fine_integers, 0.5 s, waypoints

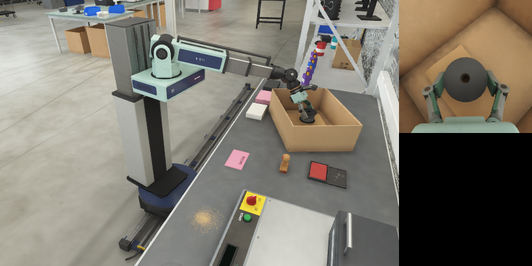R 725 342 861, 63 -4 -78, -7 -100 0, 79. Base. Camera 977 -1002 1558, -49 68 -55, 82 58 -1
72512,34165,86104,29380,-1021,10391,7920,0,0,0

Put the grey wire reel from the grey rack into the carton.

72425,34118,84935,29391,-1029,10379,5024,2,3,0
